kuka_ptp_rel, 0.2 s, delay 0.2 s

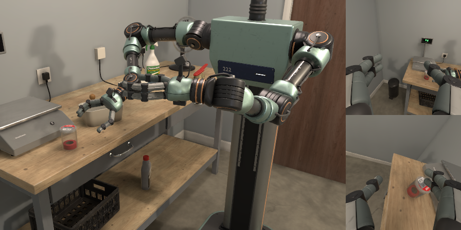R joints -35 87 125 -12 -47 165, 522 -454 1034, 87 -21 -45, 0 -91 42, 90, tips 0 -54 145, 12 53 147, -12 53 147. L joints 57 -11 59 -106 70 -152, 710 -85 1296, 27 -96 2, -96 -27 0, 89, tips 0 54 145, 12 -52 146, -12 -52 146. Torso joints 775. Camera 1330 404 1535, -79 -48 -38, -53 85 2

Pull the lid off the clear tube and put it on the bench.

R: PTP_REL {A1 2.57, A2 -7.47, A3 0.03, A4 0.70, A5 -3.92, A6 -1.40}
R: GRIP(90.6)
L: PTP_REL {A1 -0.05, A2 0.05, A3 -0.11, A4 0.10, A5 -0.02, A6 -0.16}
L: GRIP(89.3)
SET_torso({t1 1.0})
